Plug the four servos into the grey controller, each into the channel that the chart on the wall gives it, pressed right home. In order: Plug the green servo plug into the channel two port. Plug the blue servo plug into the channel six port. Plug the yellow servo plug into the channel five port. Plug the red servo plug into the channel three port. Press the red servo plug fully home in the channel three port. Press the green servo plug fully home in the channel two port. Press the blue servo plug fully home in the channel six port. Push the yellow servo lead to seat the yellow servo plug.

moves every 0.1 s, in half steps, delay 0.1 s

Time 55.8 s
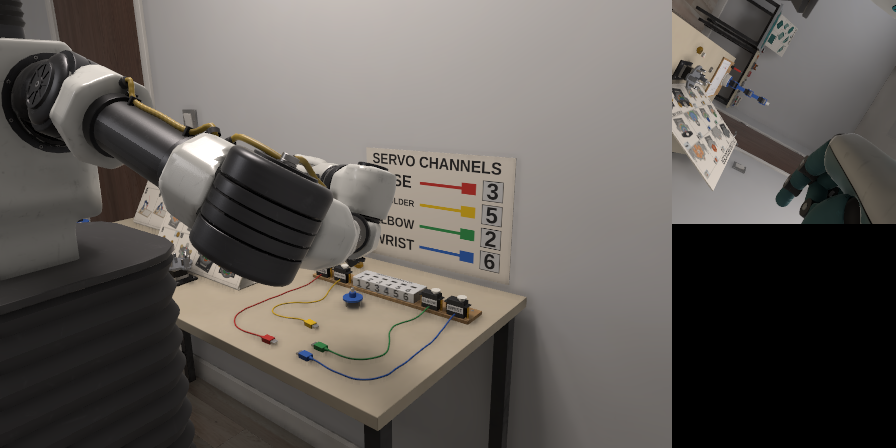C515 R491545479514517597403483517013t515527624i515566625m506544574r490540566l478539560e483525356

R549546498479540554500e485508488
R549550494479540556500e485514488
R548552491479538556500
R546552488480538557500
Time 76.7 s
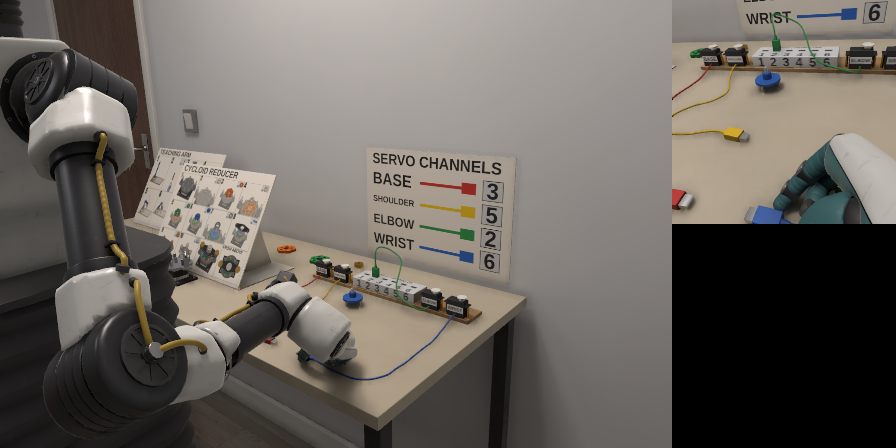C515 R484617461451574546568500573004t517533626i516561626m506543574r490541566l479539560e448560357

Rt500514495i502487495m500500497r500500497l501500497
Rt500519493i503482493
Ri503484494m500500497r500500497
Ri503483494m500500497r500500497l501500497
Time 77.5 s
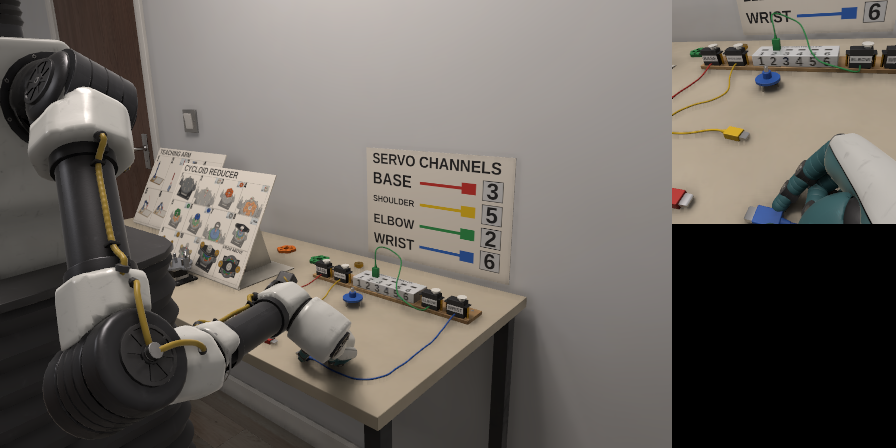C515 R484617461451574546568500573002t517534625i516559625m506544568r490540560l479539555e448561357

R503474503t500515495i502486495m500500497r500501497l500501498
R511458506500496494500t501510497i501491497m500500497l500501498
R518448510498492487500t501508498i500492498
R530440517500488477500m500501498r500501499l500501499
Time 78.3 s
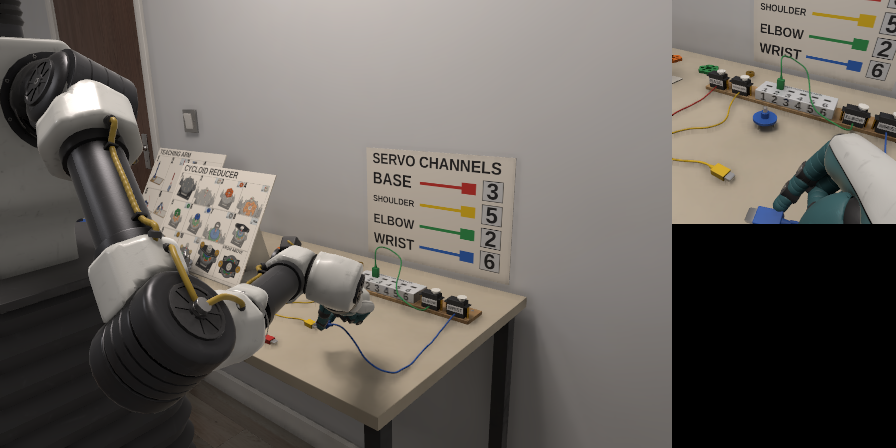C515 R497599466468587538554484583003t516534625i515560626m506545563r490542556l478541551e465551357

R566448542498470451500t501511497i501490497
R562456547497470453500t502512496i502488496
R560462548495468452500t502514495i503486495l500501499
R554468551497468454500t502515495i503485494
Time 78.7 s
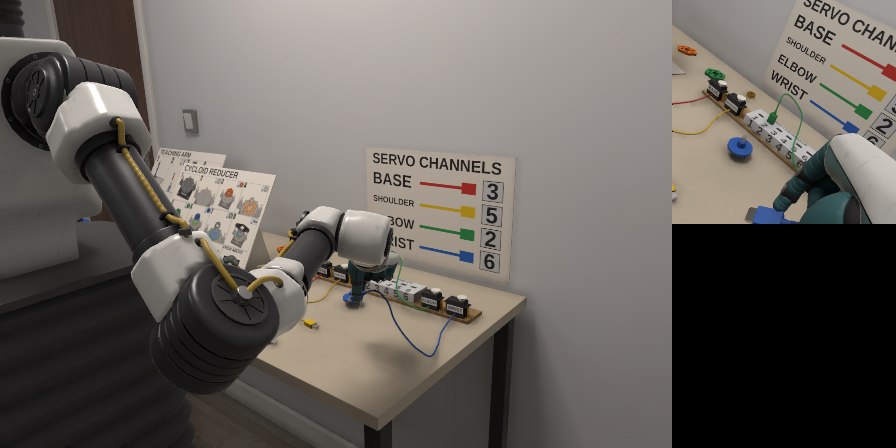C515 R512590474492595531526472592003t516534625i515560626m506545563r489543556l478541552e471557370

R549472553498468457500t501517494i503483493
R545478554498468457500t501518494
R542482555498468457500
R539486558499468460500m500500499
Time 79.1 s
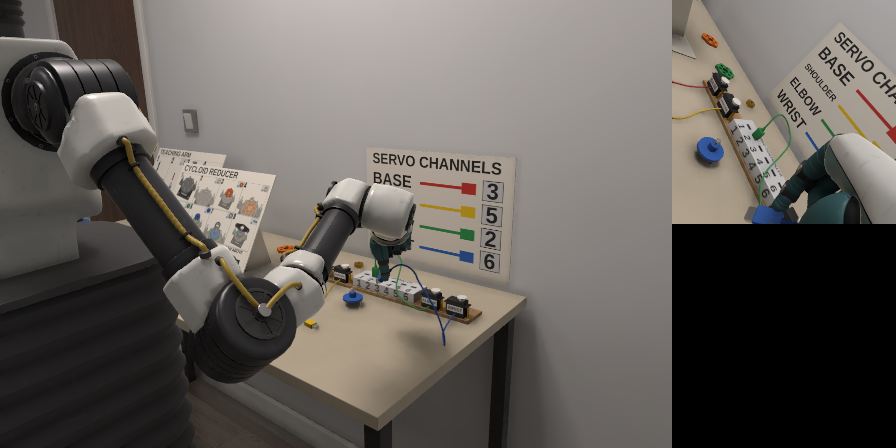C515 R523585485515594530494471596003t517534625i516559625m506545563r489543556l478542551e472566390

R534490560499468461500
R530496561501466460500
R527500562501466460500t501513496i501488496
R523504561502466463500t501511497i501490497
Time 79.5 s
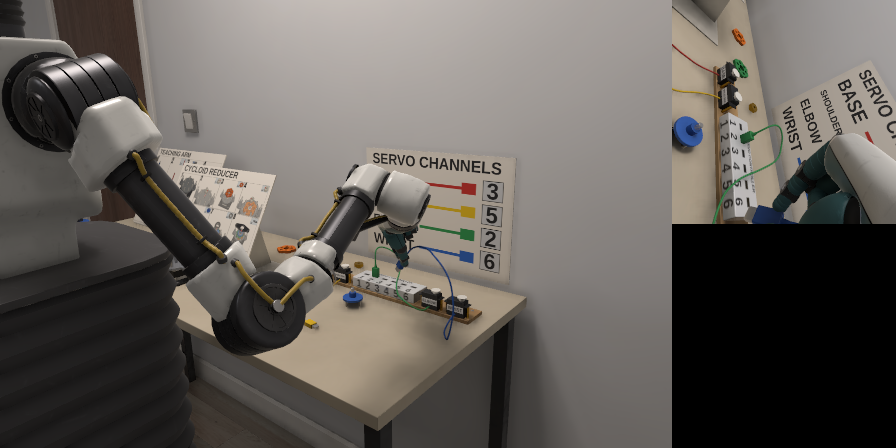C515 R532584498533588535464477591003t517534625i516559625m506545562r489543556l478542551e473569409

R518508563502466463500t501513496i502488496
R515518560502468465500t501515495i502486495
R513526561504470465500t501513496i502488496
R509536554504472470500t501511497i502489497
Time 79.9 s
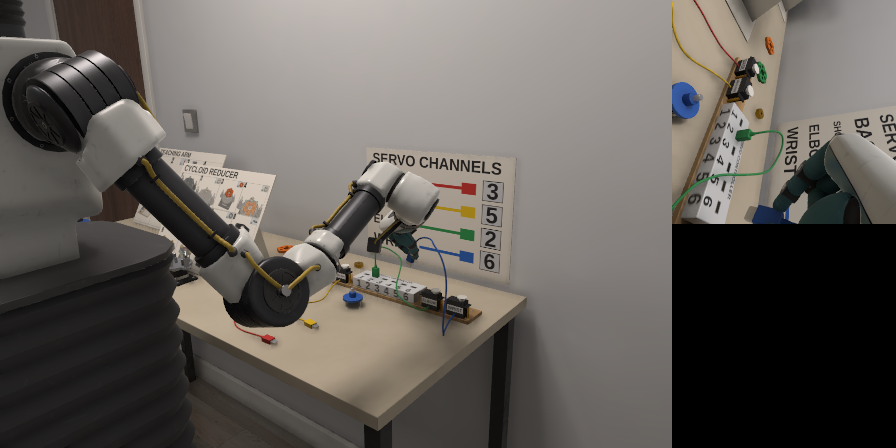C515 R537587511545577545439489579003t517534625i516560625m506545562r489543556l478542551e473567424

R505544546503476473500t501513496i502488496
R501548534503482480500t501514495i502486495
R498546523503488486500t500517494i503483494
R499540510501492492500t499515495i502485495
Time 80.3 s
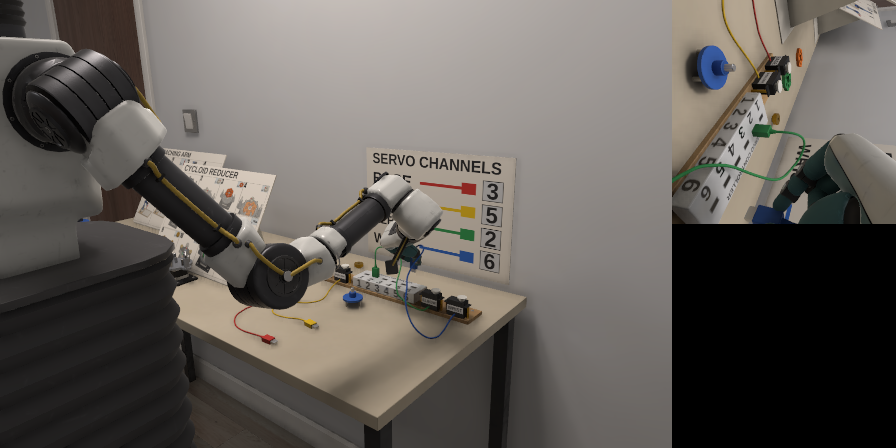C515 R539597521549568554427498568003t517534624i516560626m506545562r489543556l478542551e472566432

R499528504t499510497i501490497r500500499
R498514499t499508497i500491497
R496502499m500500501r501500500
Rr500500501l501499501
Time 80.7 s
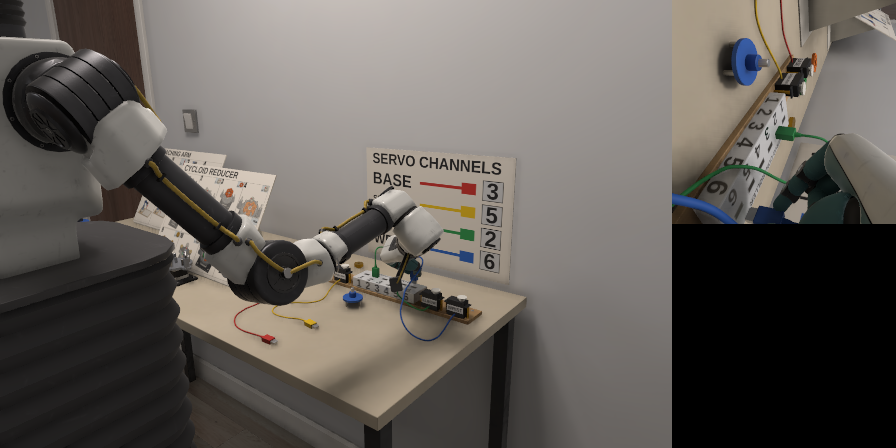C515 R539602522549567556425500566003t516534624i515560626m507545562r490543556l478542551e472566433

Rt500509498
hold
hold
R499502497504498506500
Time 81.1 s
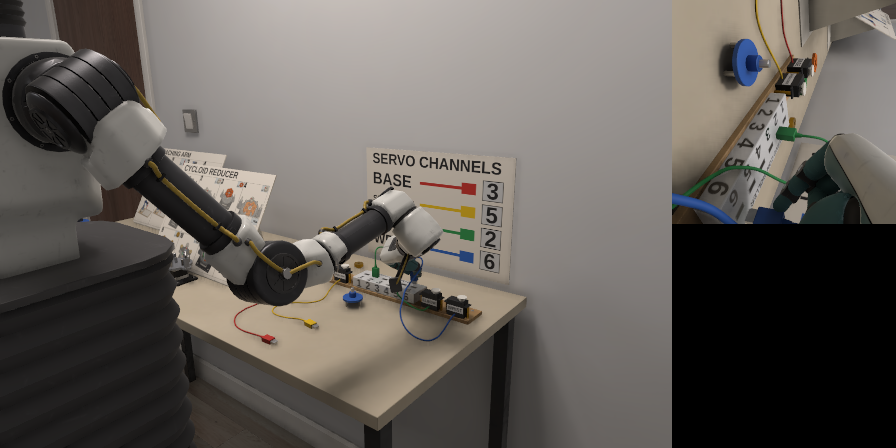C515 R539602522549567556425500566003t515534625i516560626m507545563r490543557l478541551e471566433

R499506496507496511500
R499506496
R498502499
R496502501
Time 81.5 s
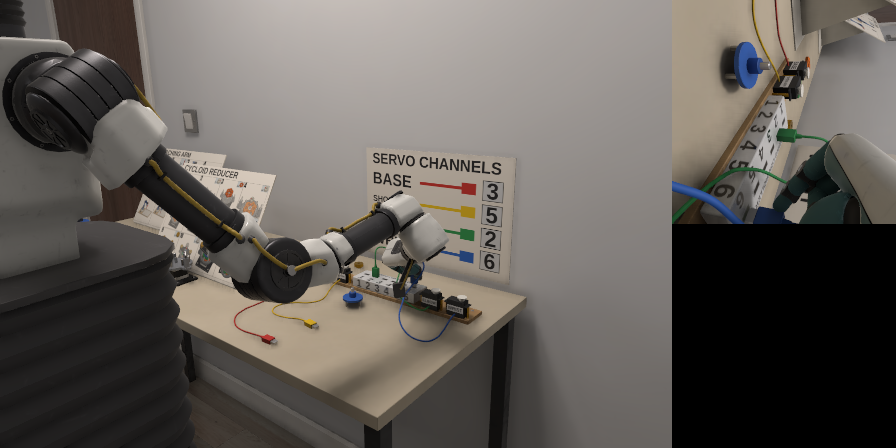C515 R539604521545568559424494565003t515534625i516560626m507545563r490543557l478541551e473565432

R496502501502500501500
R496504499503502503500
R499504497502504505500
Rt502511497i502489497
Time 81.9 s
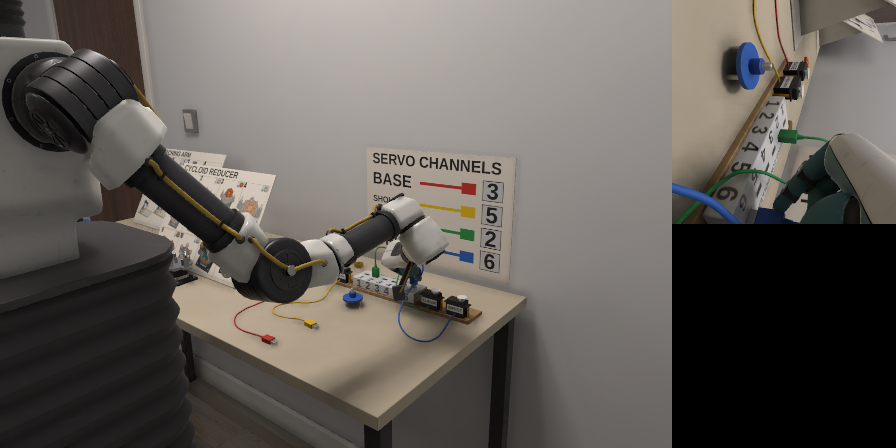C515 R539605521545567559425492565003t514534625i515560626m507545563r490543557l478541551e473565432

R498502499t502513496i502488496r500500499
Rt502514495i502486495
R498500499500500500500t503516495i503484495l500501499
Rt503517494i503482494
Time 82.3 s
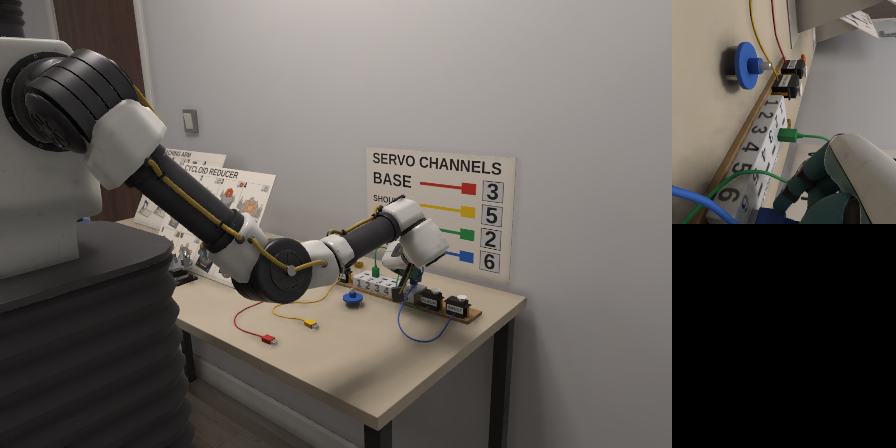C515 R539605521544567559425491566002t513535624i515560626m507545563r490543556l478541551e474565432

R498500499t503518494i503482493
R498498499492500506500m500501500
R499498502485498514500
R501496503479498518500
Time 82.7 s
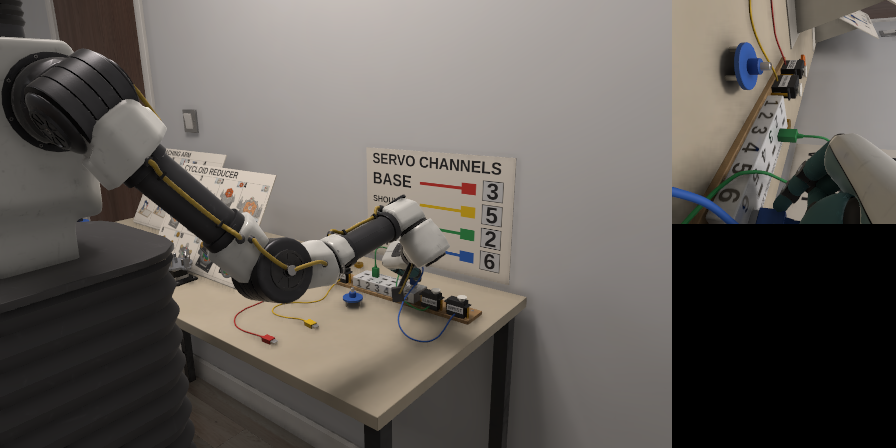C515 R539605521542570557425491566002t513535624i516560626m507545563r490543556l478542551e475563434

R501496503476498519500t503516495i503483494
R501496503476498519500t503518494i503482493
R499496502480498516500
R498496499486498510500
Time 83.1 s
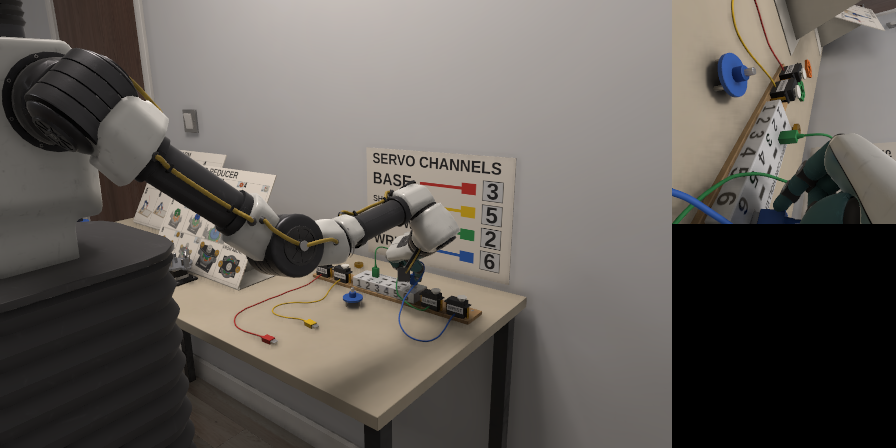C515 R539605522531583546426491566003t513535624i516560625m507545563r490543556l478542551e480554443

R497498497
hold
hold
R497500497503508503500
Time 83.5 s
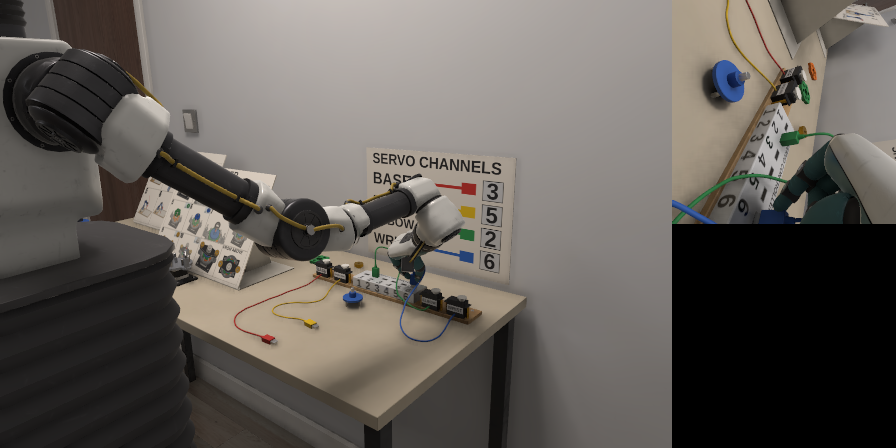C515 R539605521528586543425491566002t513535624i515560625m507545563r490543556l478542551e480553444

R497502497504516506500t505525490i505475489
R495504496506518506500t505528488i505472487
R495506496507518505500t506528488
R498508495506512506500
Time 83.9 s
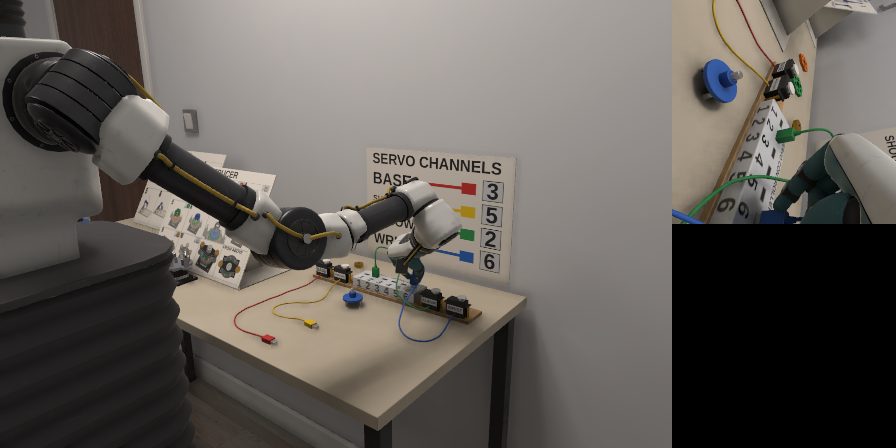C515 R539605521529585543433486573002t511536624i516560625m507545563r490543556l478542551e478558440

R499508496506508506500
R499508497501510503500
R496510499498512499500
R496510499498508499500
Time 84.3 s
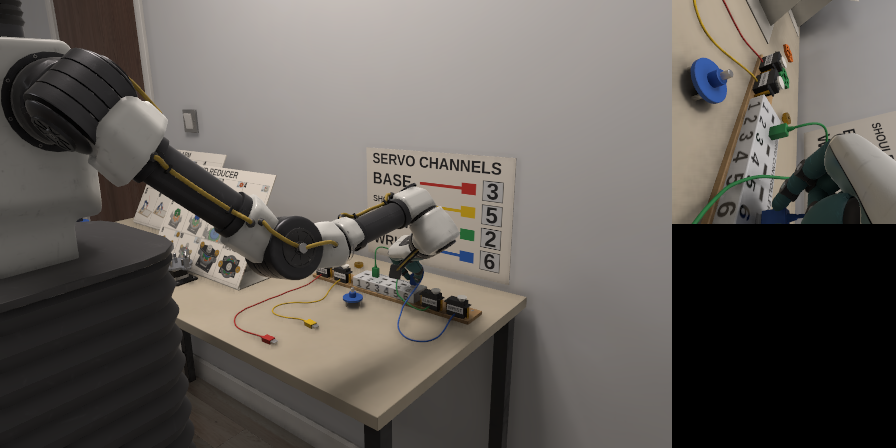C515 R539606521530585544439482577001t510537623i517560626m507545563r490543556l478542551e476560438

R497510497501502503500
R499508496
hold
hold
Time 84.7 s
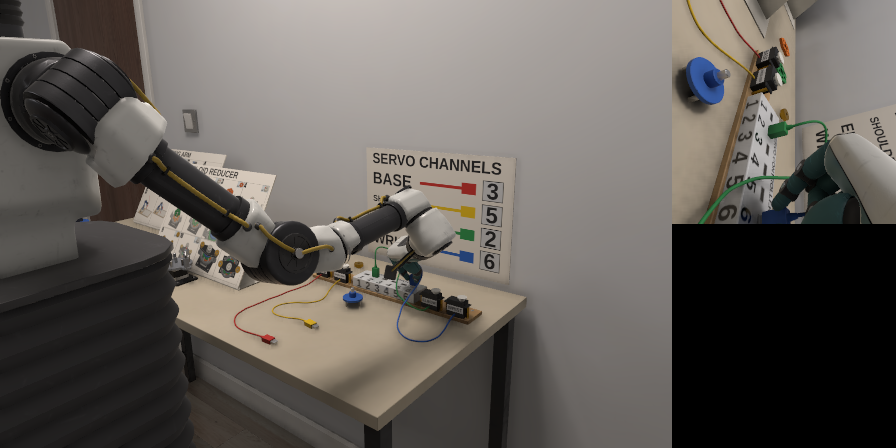C515 R539606521530584544440480578001t510537623i517560626m507545563r490543556l478542551e477560438

R499510496501504503500t508528488i504469485
R499512496505506504500t509530486i505467483
R500514494506508506500
R500516494506506506500t510531486
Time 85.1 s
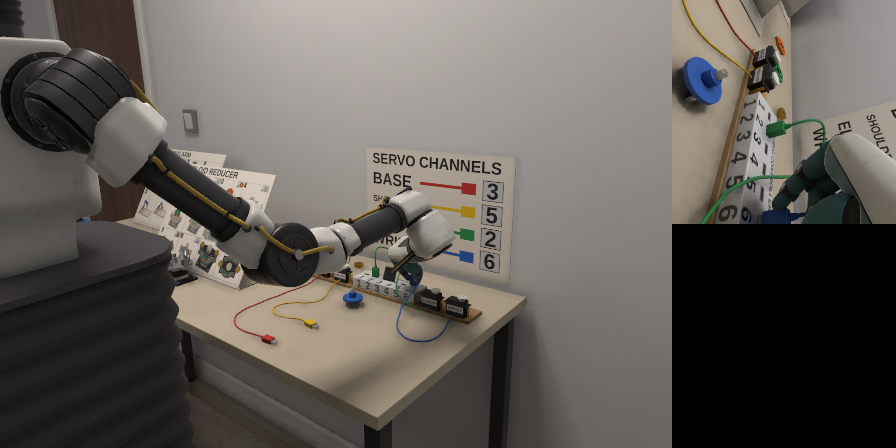C515 R539606521530584546442477579000t509537623i517560626m507545563r490543556l478542551e476561437

R502516494506504506500
R502516494505502504500
R499516496499504502500
R498516499494510498500
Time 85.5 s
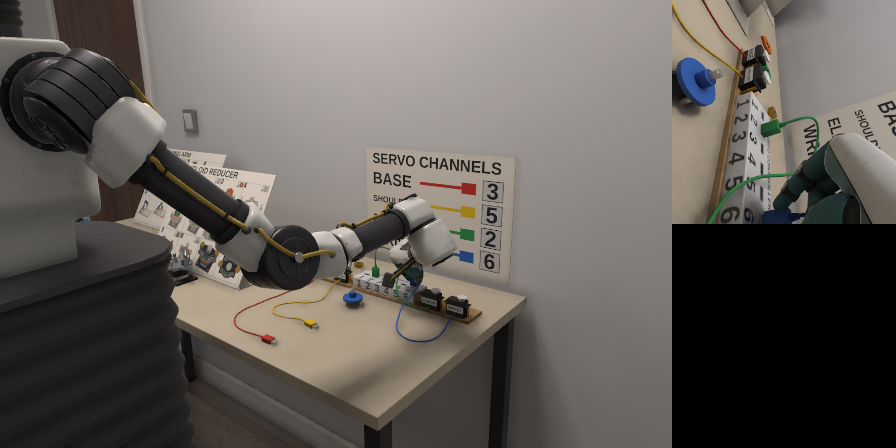C515 R539607521528582550446470579000t508538623i516561626m507545563r490543556l478542551e477561434

R498516499496508499500
R499516496499500502500
R501516496501498503500
hold
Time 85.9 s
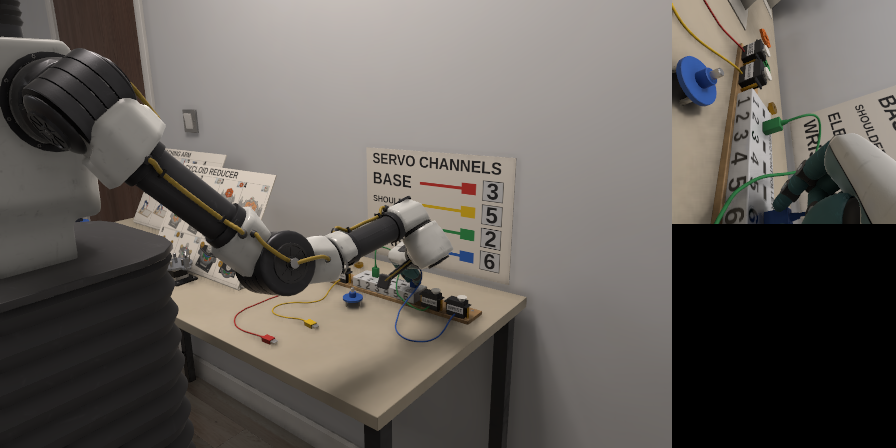C515 R539608521529582549448471580000t507538623i516561626m507545563r490543556l478542551e476562434

hold
R499502497
R498494499t510522491i504474489m500500502r500499502l501499502
Rt508506498i501490496m500498506r500499504l501497504
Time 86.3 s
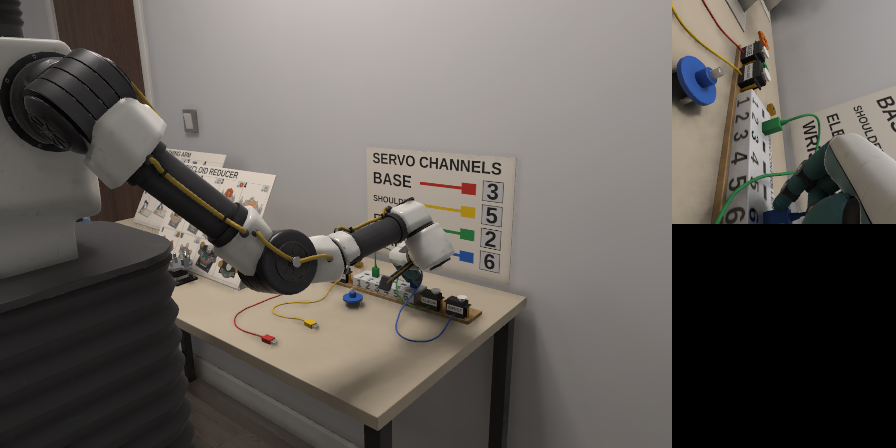C515 R539608521529582549448470580000t508538623i516561626m507545563r490543556l478542551e476562434

Rt507494501i499501499m500499507r500497507l501498505
R497496501t507493502i499503500m500499504r500498508l501498507
R496494499t507493501i499502500m500500502l500499505
R490486492t502495501i499501500m500500502r500501503
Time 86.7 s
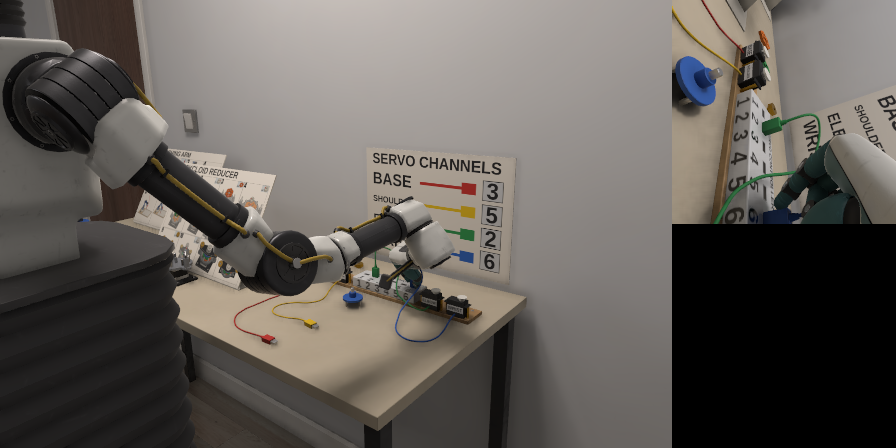C515 R539608521529583548449471581005t514534624i516563625m507544569r490540563l479539556e475563434

R481480481t500499500r500500501
R473474469m500500502l500500501
R467468461498500499500t499501500i500499500m499500502
R472464452492500499500m499500502
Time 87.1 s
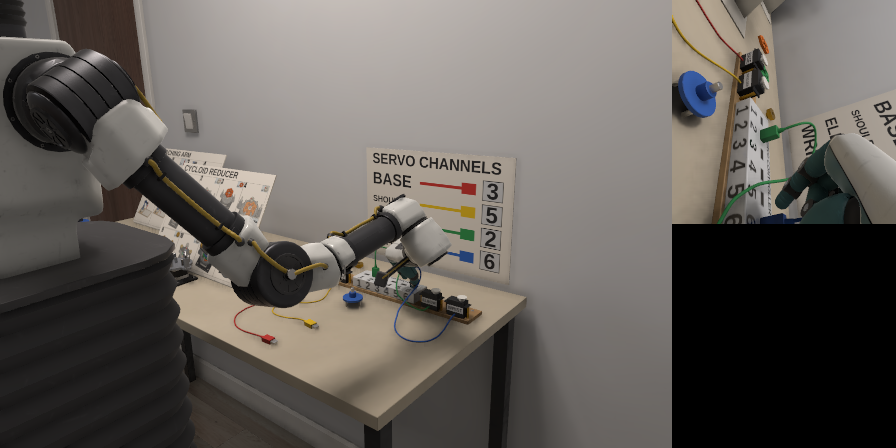C515 R535604516529583548449471581009t516530625i515564625m507544571r490540566l478539559e472568425

R481462445485502499500t499497500i500503500m500500502
R486460430475506498500m500500502
R484458412466510495500
R481460402462516493500
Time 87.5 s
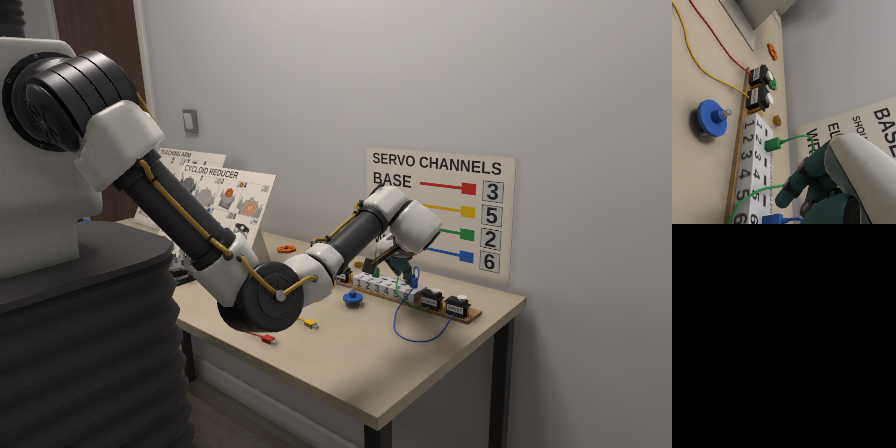C515 R531596502532588536451483585012t515528625i515566625m506544574r490540566l478539560e471570413

R478466397460524493500
R479472395462534489500
R481476396464540488500
R484484399469546487500
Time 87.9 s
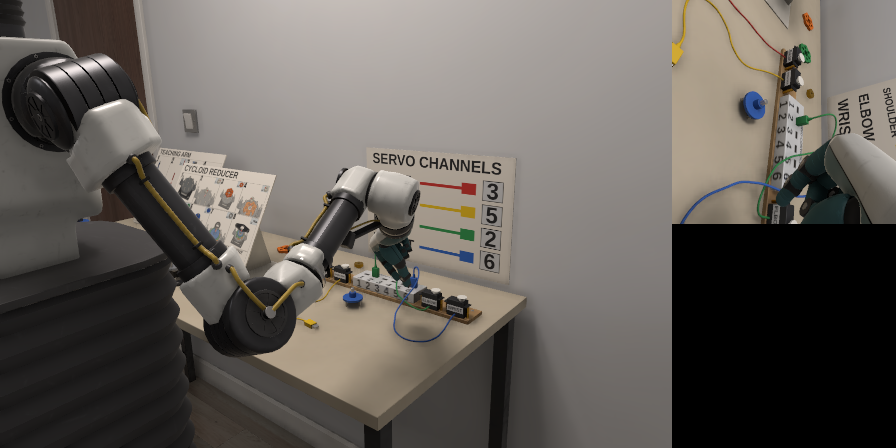C515 R527590480541591504468510594013t515527625i515567625m506544574r490540566l478539560e467572401

R490490401474552485500
R493496409480554485500
R494500413484554484500
R497506416487556483500
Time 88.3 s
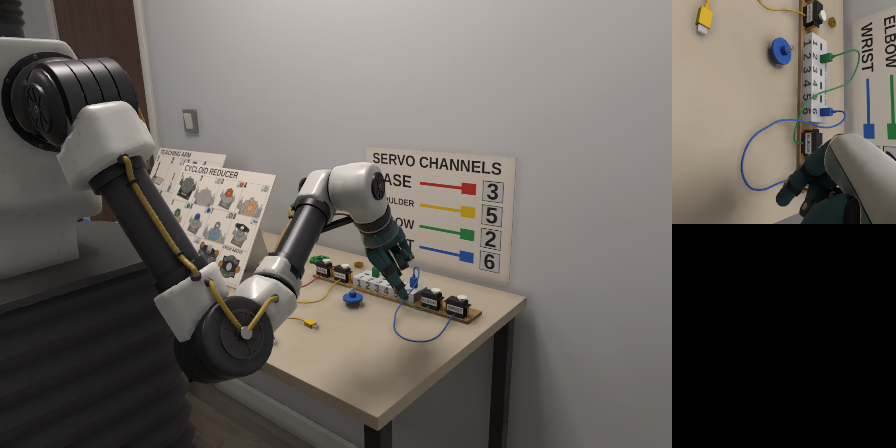C515 R525588459546585474505527596013t515527625i515567625m506544574r490540566l478539560e460574392

R501510418489556482500
R502512420492556480500
R503516423495556477500
R503522425498556476500
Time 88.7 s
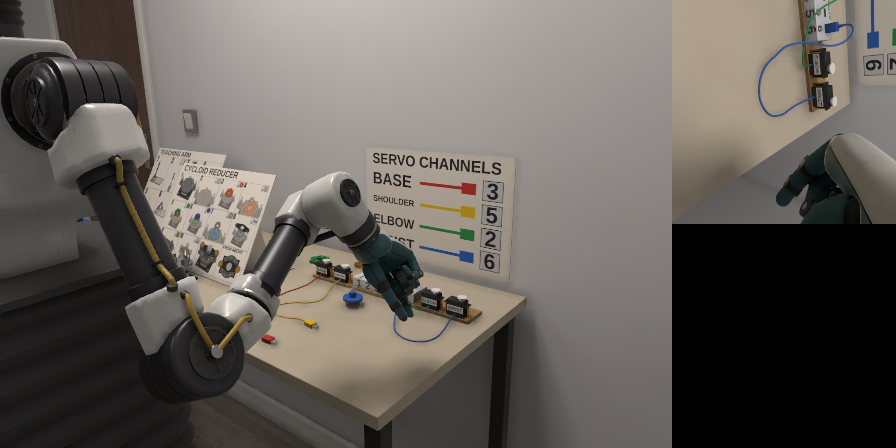C515 R525590441541577451546529584013t515527625i515567625m506544574r490540566l478539560e452575385

R503524425498554474500
R500530426499552472500
R497532429502548471500
R492532438505542474500
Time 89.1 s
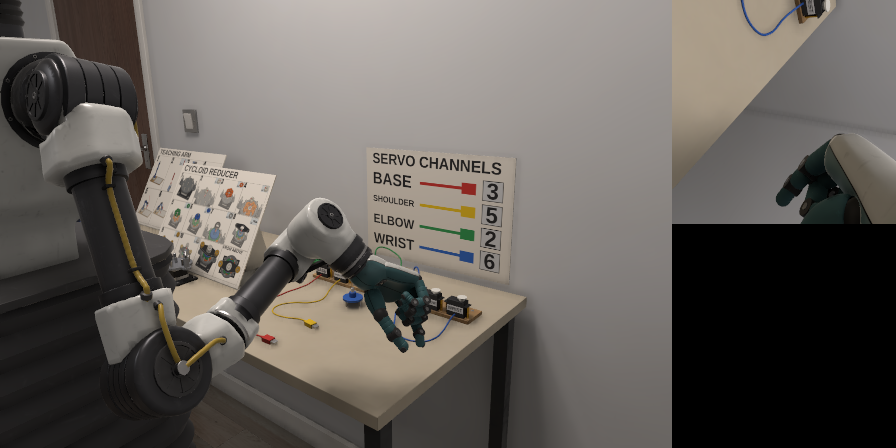C515 R525596424533571437578517560013t515527625i515567625m506544574r490540566l478539560e444576379

R490530448506534477500
R490524461504524482500
R490516473503516486500
R494506487
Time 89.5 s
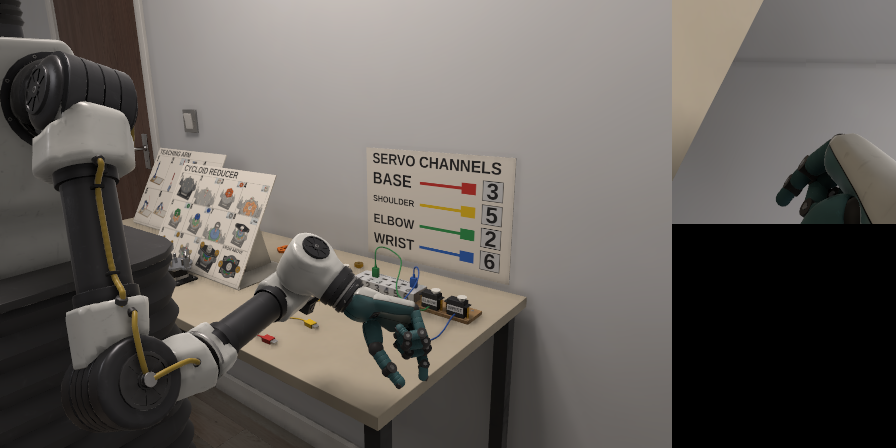C515 R523602414529568433591502541013t515527625i515567625m506544574r490540566l478539560e438575374

R496500499501504498500
R499498502
hold
hold
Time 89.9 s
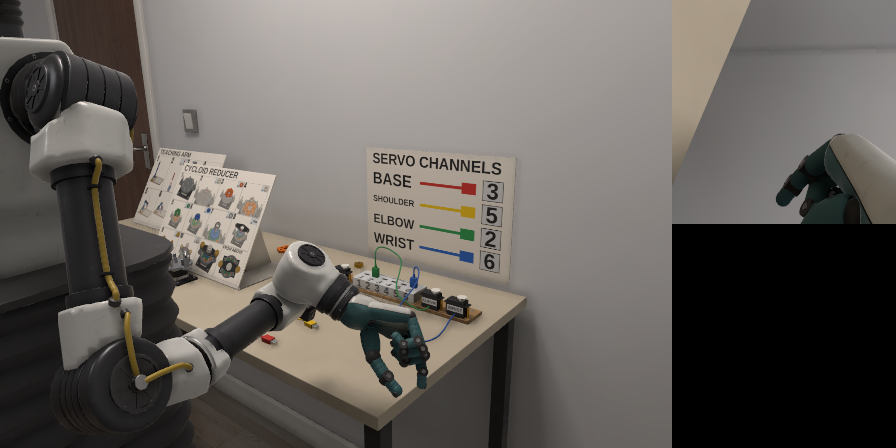C515 R523602413528568433592500538013t515527625i515567625m506544574r490540566l478539560e438575374

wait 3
R501498504
R501500504
hold
hold
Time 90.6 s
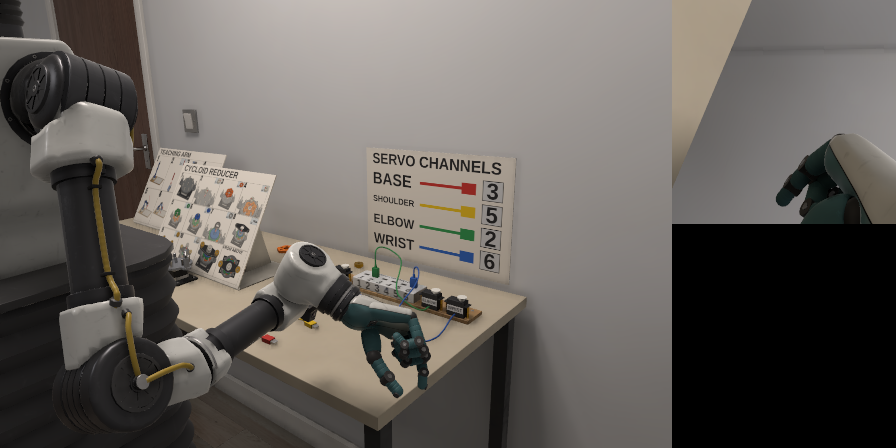C515 R523603413528568433592500538013t515527625i515567625m506544574r490540566l478539560e438575374

hold
B501503503
B503512510
B505525520
B507538530
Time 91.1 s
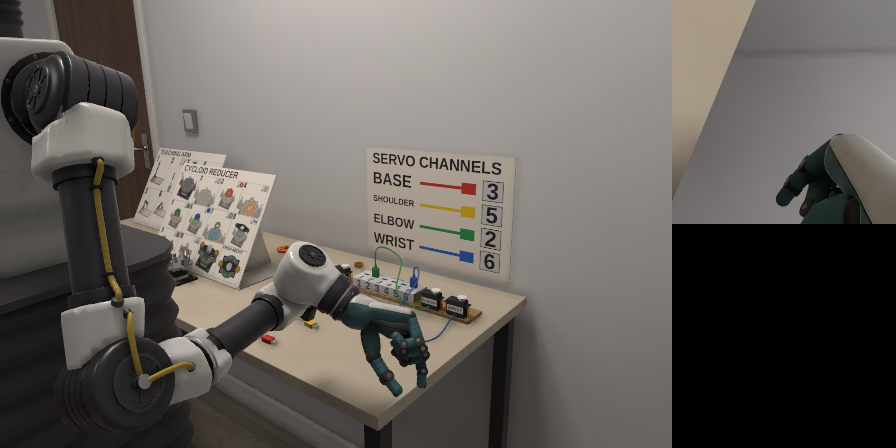C515 R522603417529569433592500540013t515527625i515567625m506544574r490540566l478539560e436575380

B509548538
B511556544
B512560548
B511562549
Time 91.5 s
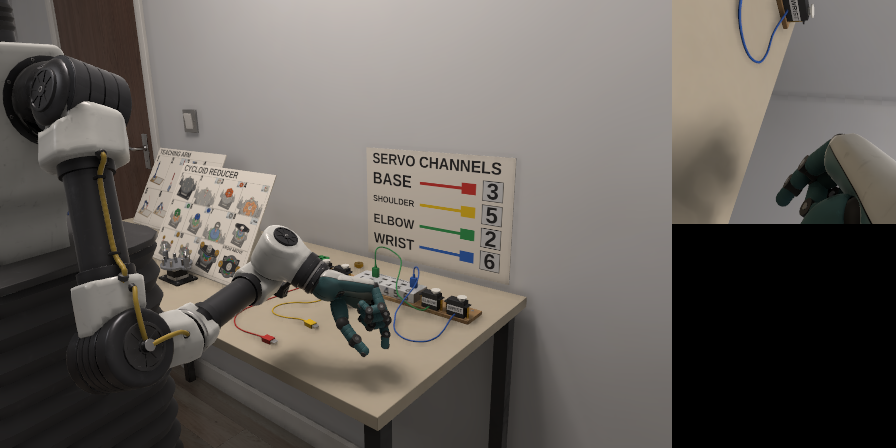C515 R508603451537568437586500551013t515527625i515567625m506544574r490540566l478539560e427575405

B511560548
B510555544
B509548538
R501498498 B507537530
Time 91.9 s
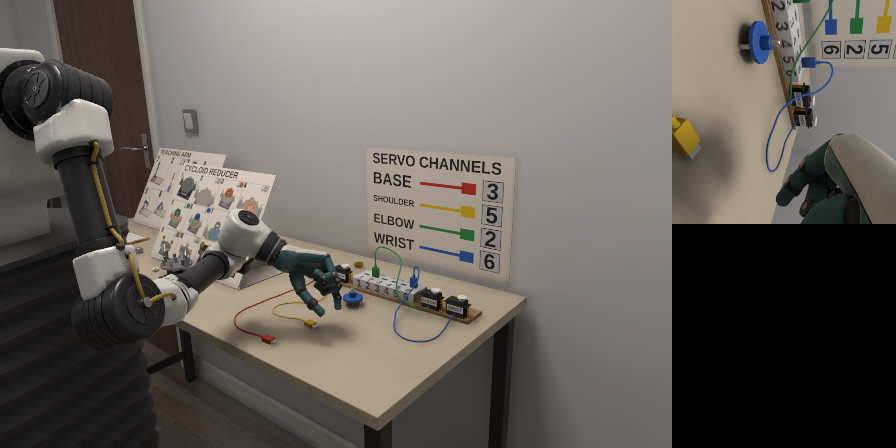C515 R488603487546568443578500562013t515527625i515567625m506544574r490540566l478539560e416575428

B505525520
B502512510
hold
hold
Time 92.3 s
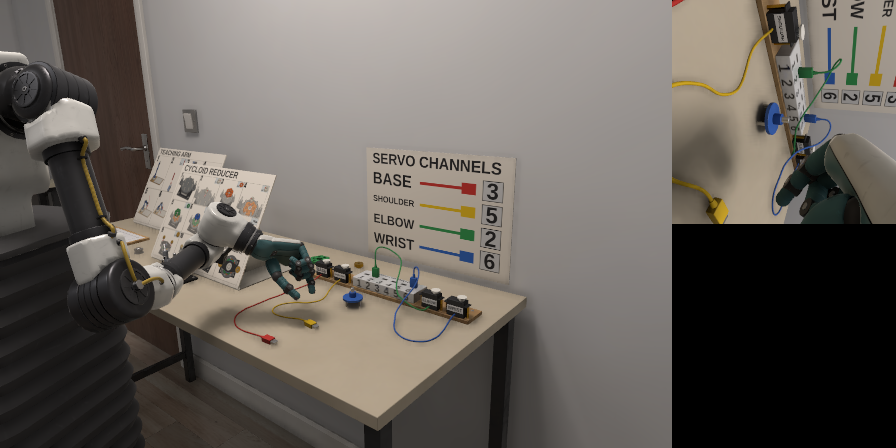C515 R479602499549568445575500566013t515527625i515567625m506544574r490540566l478539560e412575435

hold
hold
hold
hold
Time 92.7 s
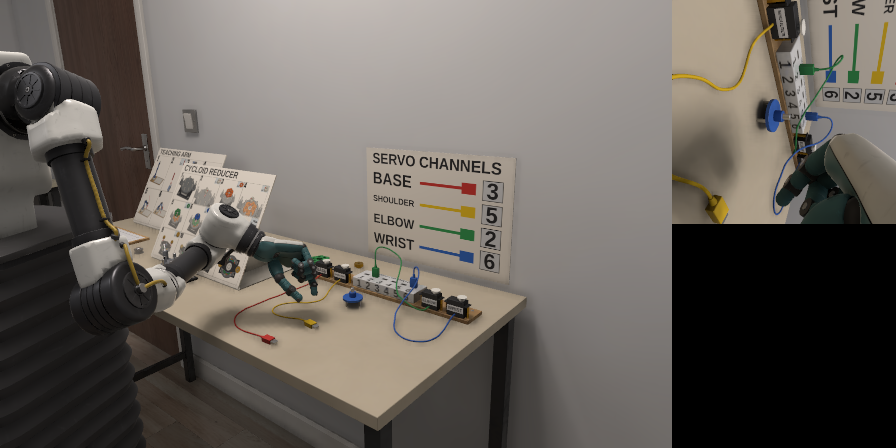C515 R480603498548568445575500566013t515527625i515567625m506544574r490540566l478539560e412575435

hold
hold
hold
hold
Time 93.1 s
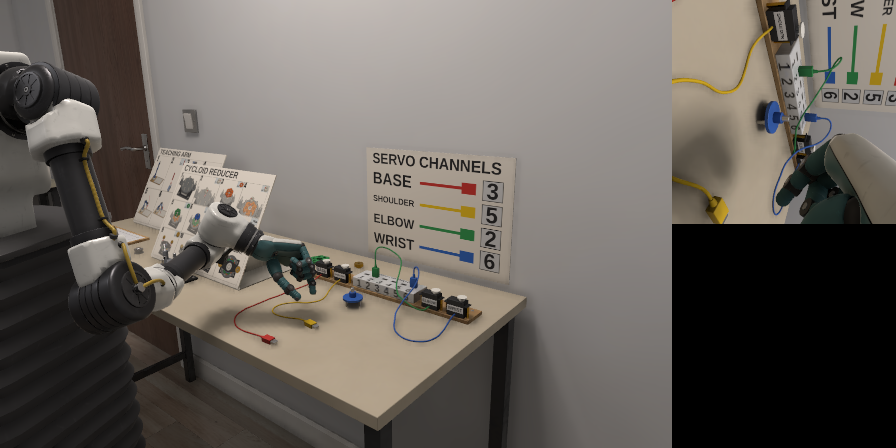C515 R480603499548568445575500566013t515527625i515567625m506544574r490540566l478539560e412575435

R499484502
R499472502
R500468500
R501468498
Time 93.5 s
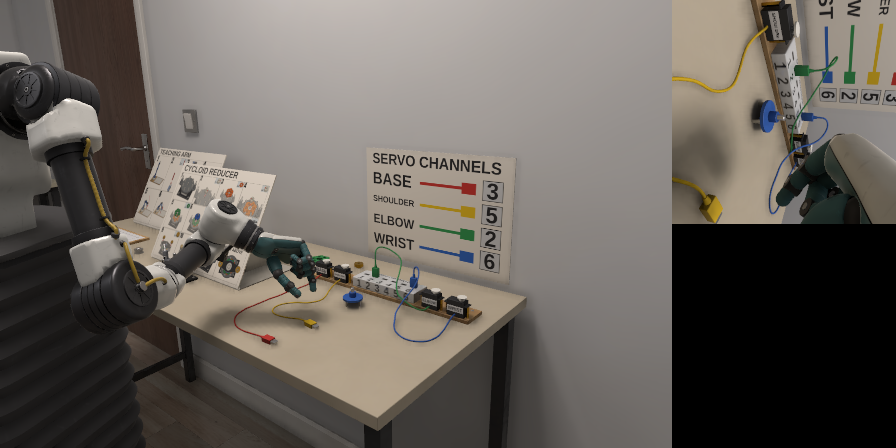C515 R480599498548568445575500566013t515527625i515567625m506544574r490540566l478539560e414574434

R501480498
hold
hold
hold
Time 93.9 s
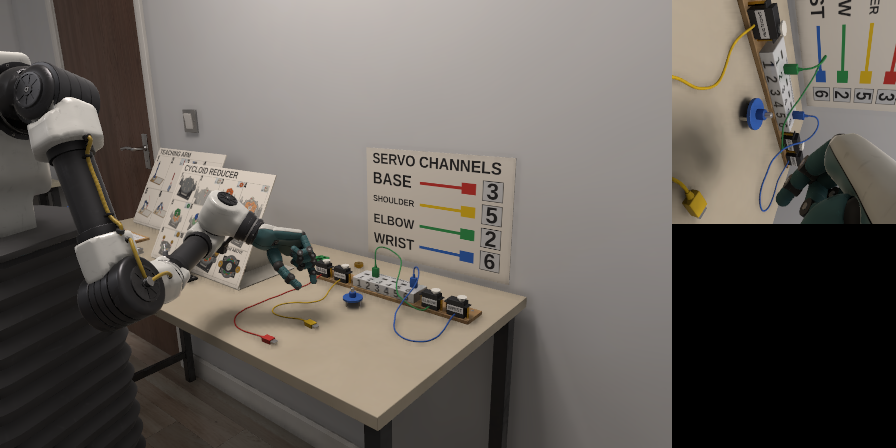C515 R481596498548568445575500566013t515527625i515567625m506544574r490540566l478539560e416573433

R498512503
R499530502
R497546500
R497550500498498499500
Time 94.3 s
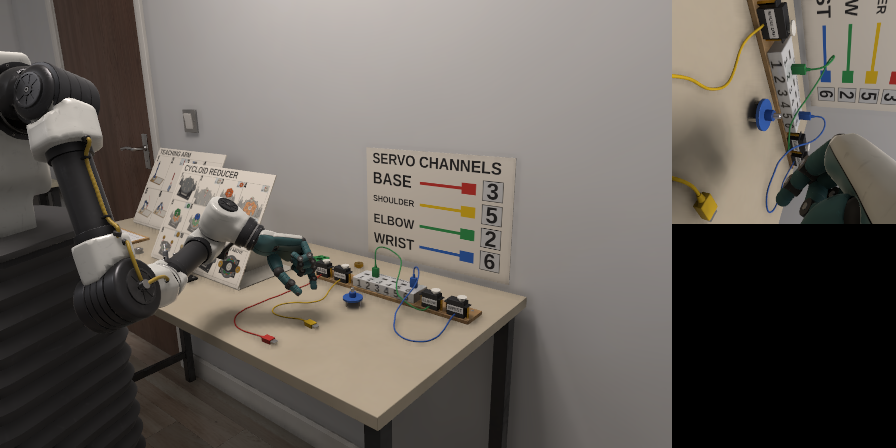C515 R480602498548568445575500566013t515527625i515567625m506544574r490540566l478539560e413574434

R496552502
R499550502
R499542502
R499536502
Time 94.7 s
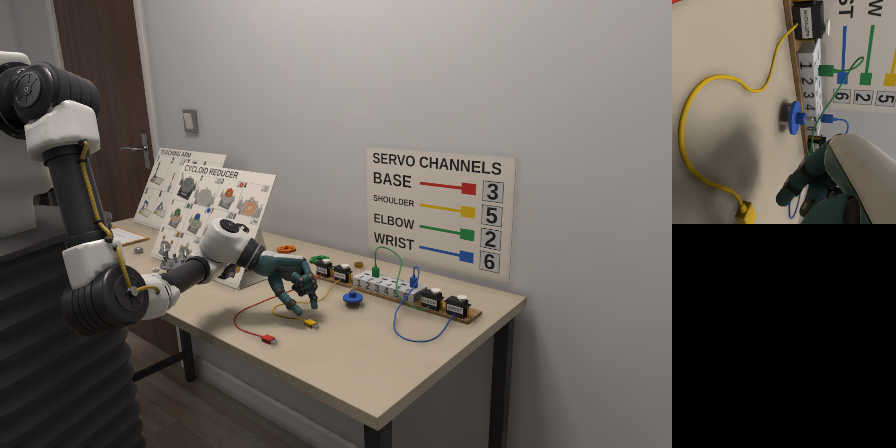C515 R480613498549568445575500567013t515527625i515567625m506544574r490540566l478539560e408576435

R499526502
R499518502
R499508502
hold
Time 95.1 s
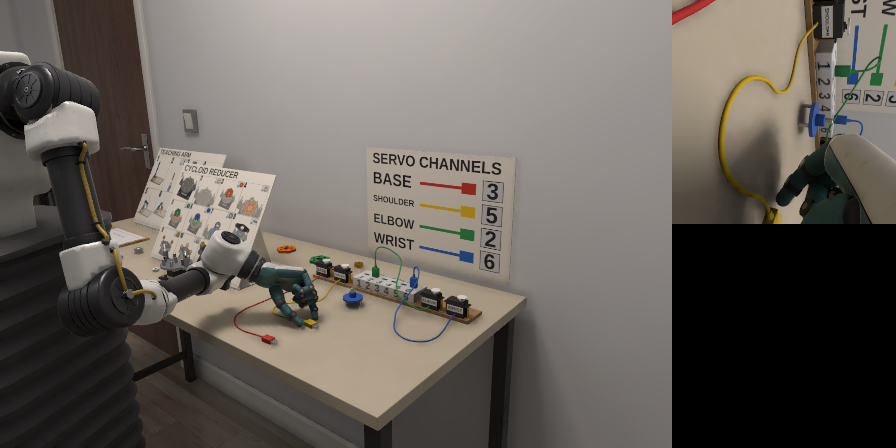C515 R480618498549568445575500567013t515527625i515567625m506544574r490540566l478539560e406577436

hold
Rt500507500i500495500
hold
Ri500495500
Rt500505500i500495500
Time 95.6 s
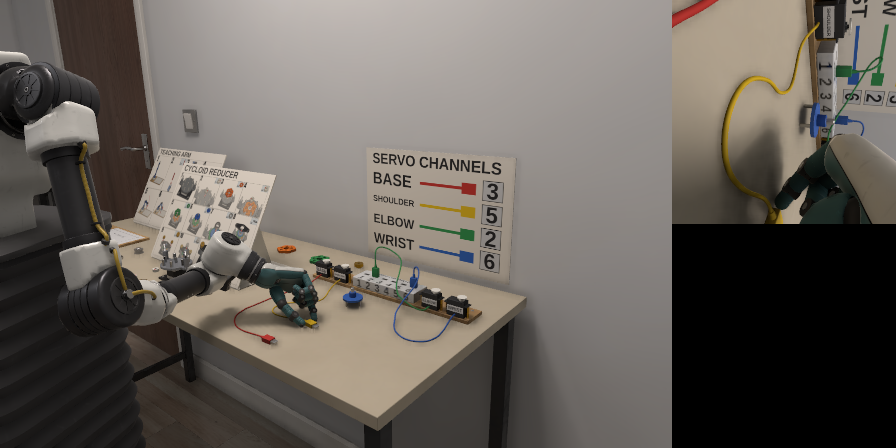C515 R480618498549568445575500567005t515533625i515563626m506544574r490540566l478539560e406577436

Rt500501500i500498500
Rt501507498i501493498m500500499r500500499l501500499
Rt501513495i502488495m500500497r500500497l501500497
Rt502518493i503484493
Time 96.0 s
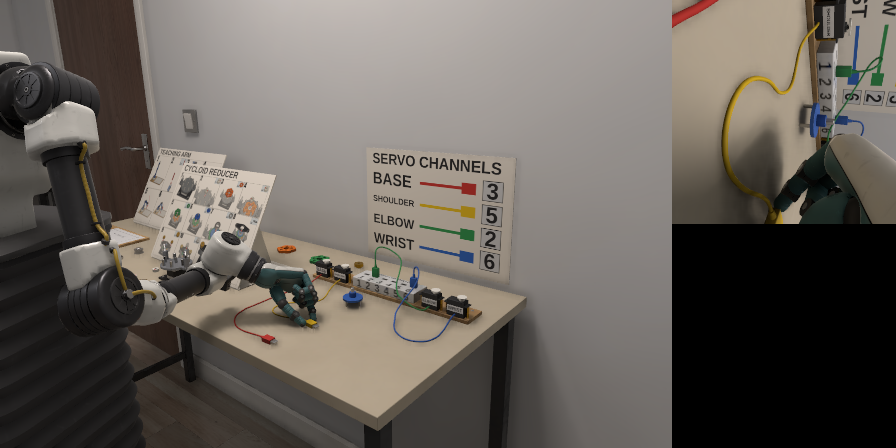C515 R480618498549568445575500567003t515534625i515561625m506544573r490540565l479539559e406577436

Ri503485494m500500497r500500497
Rt502517494i503484495m500500497r500500497l501501497
Rm500500497
Rm500500497r500500497
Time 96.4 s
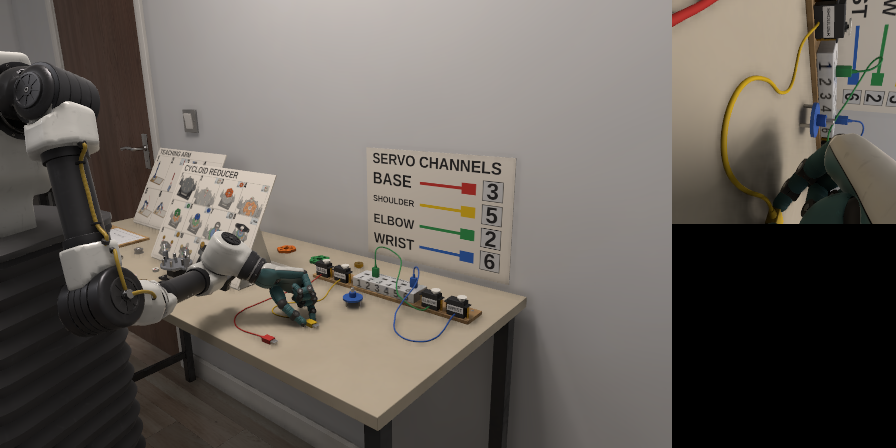C515 R480617498549568445575500567002t515535624i516561625m506544570r490540561l479540555e406577436

Rm500500497r500500497l500500498
R499496502
R499486502m500500497r500501497l500500498
R500472503503502500500
R505454506507504501500m500500497l500501499
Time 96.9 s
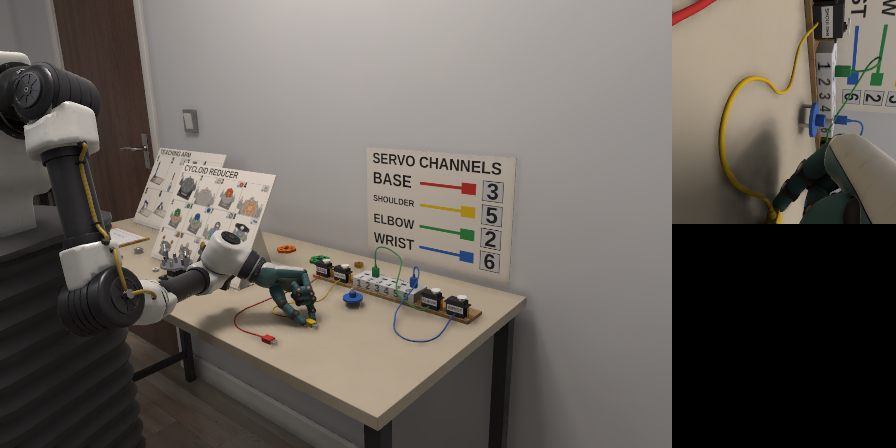C515 R480616498549568445575500567002t515535624i517561625m506544566r490540558l479540553e407577436

R510442513513508500500
R520430523524514501500m500501498r499501499l500501499
R531424532534522501500
R540426536543526500500
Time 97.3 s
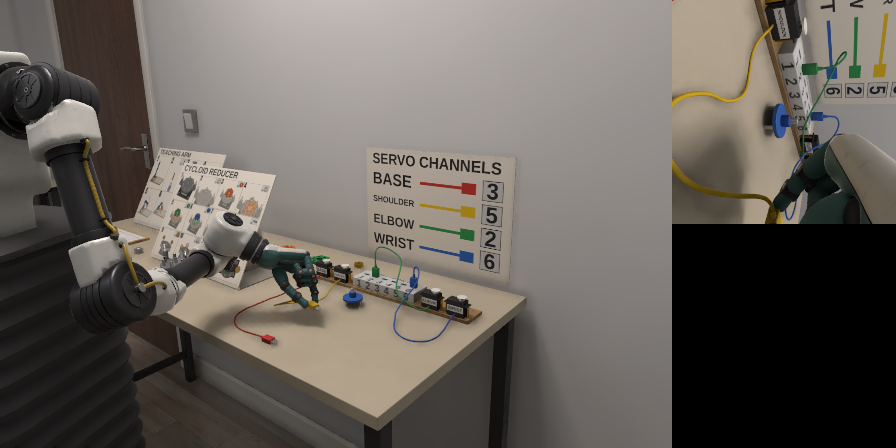C515 R484604502545575452579491560002t515535624i517561625m506545563r490541557l478541552e417573436

R545432540548530500500t503516495r500502499l500501499
R549440541552532502500
R548450540552532502500
R550458536550532501500
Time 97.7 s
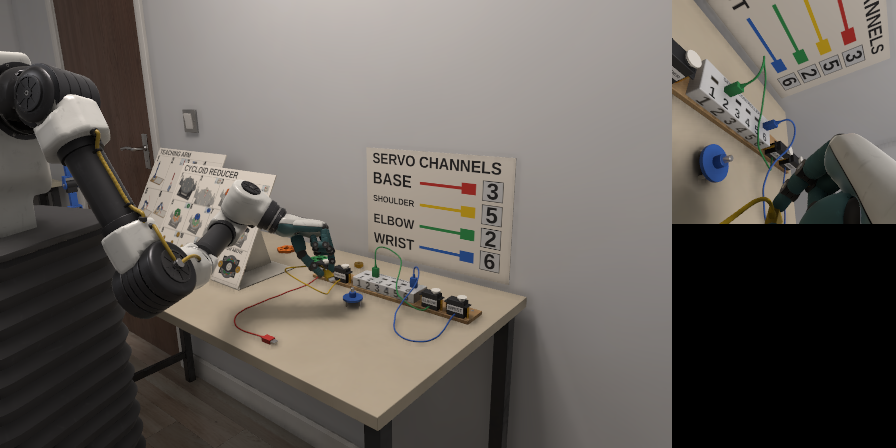C515 R492593509537588469589476539003t515535624i517560625m506545563r490543556l478542551e429568439

R551462535550534501500
R554468532550534501500
R554476529550534501500
R555482527550534501500
